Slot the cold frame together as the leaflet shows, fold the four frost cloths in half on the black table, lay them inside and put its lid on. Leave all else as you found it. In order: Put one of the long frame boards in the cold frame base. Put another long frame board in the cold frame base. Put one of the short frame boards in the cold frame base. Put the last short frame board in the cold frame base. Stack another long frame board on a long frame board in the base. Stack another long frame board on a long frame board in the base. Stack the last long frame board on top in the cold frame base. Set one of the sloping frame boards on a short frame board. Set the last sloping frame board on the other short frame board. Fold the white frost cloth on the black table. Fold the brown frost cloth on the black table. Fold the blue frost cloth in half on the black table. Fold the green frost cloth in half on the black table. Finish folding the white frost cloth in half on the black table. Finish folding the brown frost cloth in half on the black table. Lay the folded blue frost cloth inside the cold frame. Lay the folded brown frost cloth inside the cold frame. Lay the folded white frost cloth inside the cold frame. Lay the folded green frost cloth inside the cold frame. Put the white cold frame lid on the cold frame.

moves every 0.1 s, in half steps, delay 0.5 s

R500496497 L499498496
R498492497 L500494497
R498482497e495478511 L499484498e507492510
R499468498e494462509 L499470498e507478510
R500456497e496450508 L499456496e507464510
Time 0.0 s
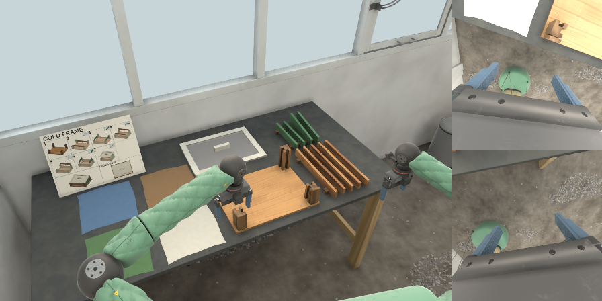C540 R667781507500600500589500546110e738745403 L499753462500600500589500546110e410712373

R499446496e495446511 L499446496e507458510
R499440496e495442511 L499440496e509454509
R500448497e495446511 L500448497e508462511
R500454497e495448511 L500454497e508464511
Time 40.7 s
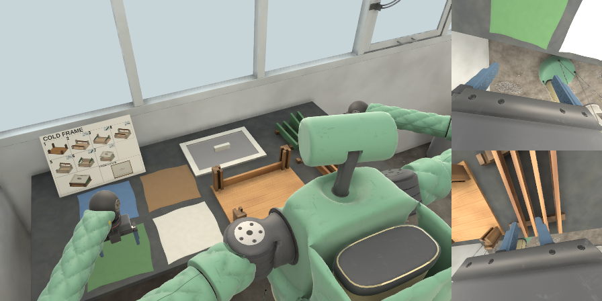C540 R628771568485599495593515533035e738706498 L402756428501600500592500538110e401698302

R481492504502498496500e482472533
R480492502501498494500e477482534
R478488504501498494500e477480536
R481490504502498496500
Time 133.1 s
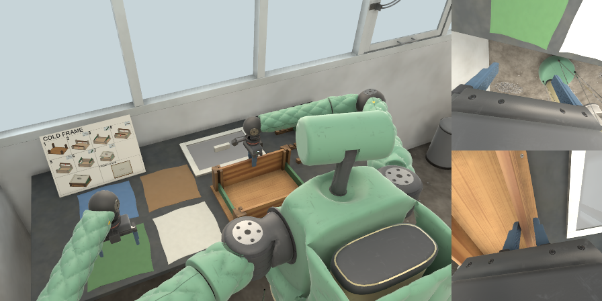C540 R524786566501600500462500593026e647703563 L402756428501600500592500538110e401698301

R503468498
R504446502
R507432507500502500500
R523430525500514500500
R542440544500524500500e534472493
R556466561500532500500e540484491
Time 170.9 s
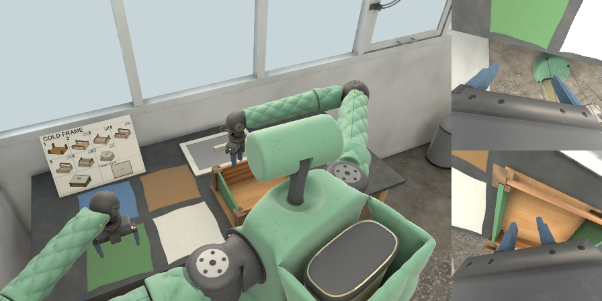C540 R501764542501600500553500585039e623694565 L402756427501600500592499538110e360699308

L517496517 B501505507
L511496509 B501503504
hold
hold
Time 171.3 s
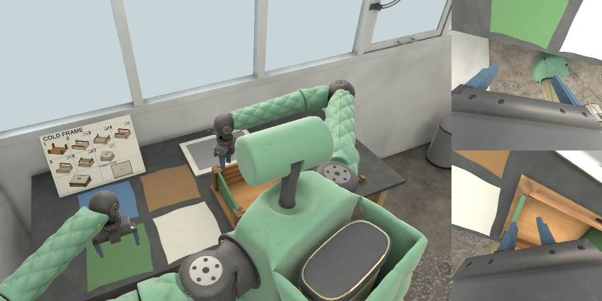C540 R490764539501600500549500587039e611694567 L402756427500600499592500539110e355700310

L503498500500502500500
hold
hold
hold
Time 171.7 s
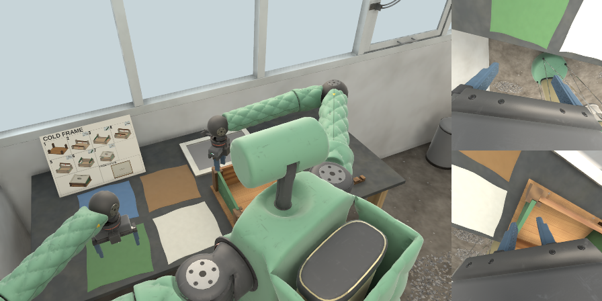C540 R486764537501600500548500588039e608694567 L402756427501600499592500539110e354700311

R501498494500498500500 L505500504500496500500
R499498488500494500500 L508502511500490500494
R496500481500488500500 L512506521500482500500
R492500476500484500500 L514508527500474500488
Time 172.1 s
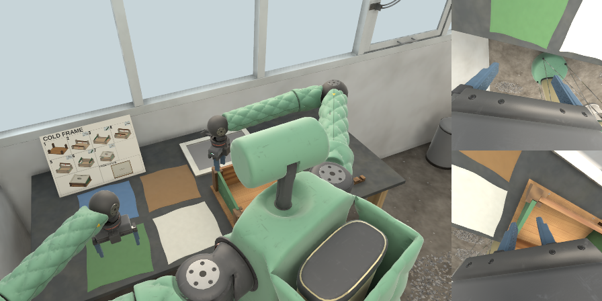C540 R486764537500600500548500588039e608694567 L402756427501600499592500538110e354700311

R489502468500480500500 L517512534500470500500
R487502462500476500500 L520512538500466500494
R487502458500474500500 L521512539501464502500
R487500458501474502500 L522512541501464502494
R486500456501472502500 L524514540500464500500e486510562
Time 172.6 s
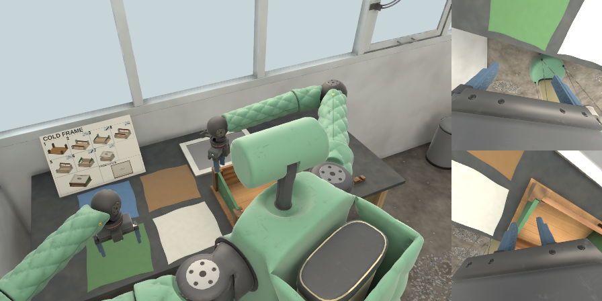C540 R485765535501600500543500590039e605694568 L404757430501600499589500546098e352701317

R486502456498472501500 L524514540500464500495e488510565
R486502456498472501500 L521514539500464500500e489508560
R487504455500472500500 L521514539501464502494
R487502455500472500500e452500505 L522512541501464502500
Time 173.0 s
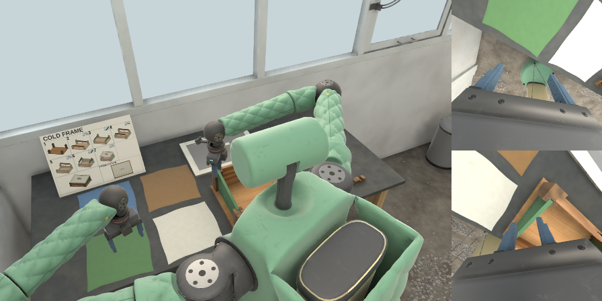C540 R482766527501600500527500596039e599694569 L407760438500600500574500567086e349703328

R486502453500472500500e449498505 L522514541500464500494
R486502456500474500500e455502506 L521514539502464499500
R486502456500472500500e451506504 L521512539503464500494
R487504458500474500500e456506504 L521512539501464502500
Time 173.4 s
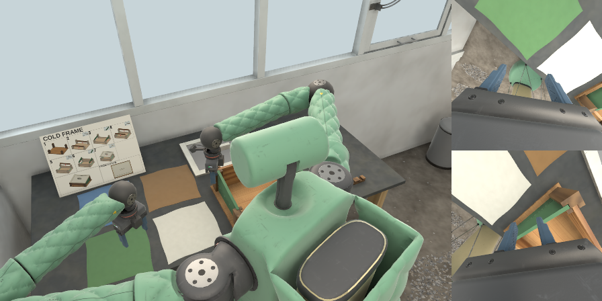C540 R479767519500600500507500600039e591695570 L412764447501600499555500584075e347704340

R487506455500472500500e454508504 L522512541500464500494
R487518458500474500500e454512504 L522514541500464500500
R487530462500476500500e455516503 L521514539500464500494
R491544470500482500500 L521514539500464500500
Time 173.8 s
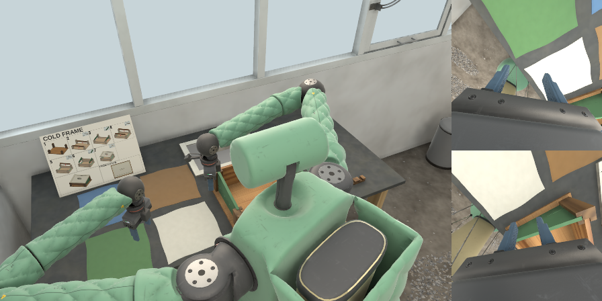C540 R475768510500600500487500599039e582694571 L416767455501600500531500595063e346707352

R495550479498488501500 L521514539501464502495
R499552488498494501500 L521516539501464502500
R501554494 L524522540500464500495
R502552499 L521538536500468500500
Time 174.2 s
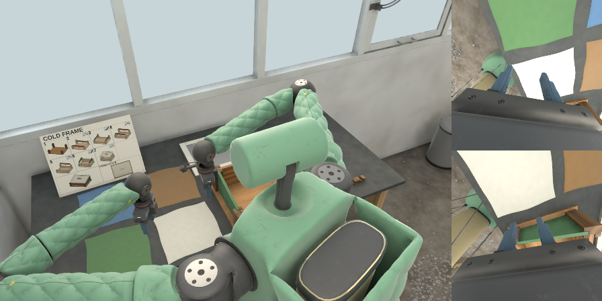C540 R472771501500600500468500595039e572696572 L420770464500600500505500600051e347709364

R502552499 L519554533503472500500
R502552499e490528497 L516566523503480500500e511540532
R500552497 L512570513500488500500e509538523
R500550497 L509572506e510540517
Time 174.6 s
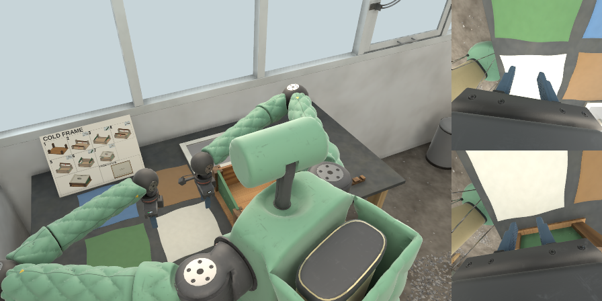C540 R471781497500600500461500592039e569703572 L424774472500600500479500598041e348713374

R502550496 L507570503e510542510
R502546499 L507566500e509540506
R502542499 L507562500e508538504
R502530499 L504550499e507528507
